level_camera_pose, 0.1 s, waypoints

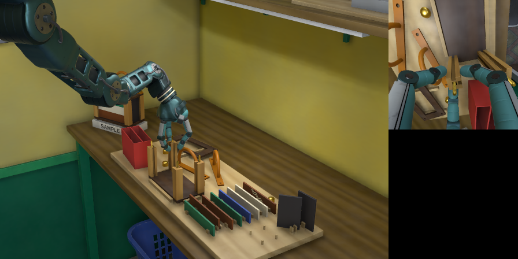R -73 689 1492, 0 100 -2, -98 1 19, 27, tips 0 -21 152, 19 11 152, -19 11 151. Base. Camera 813, 0 39 92, 100 1 0
R482672623500600498402501519027t500500500i500500500m500500500 B500500500

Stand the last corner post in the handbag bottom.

R482672623500600498402501519031t500497500i501501500m499501500
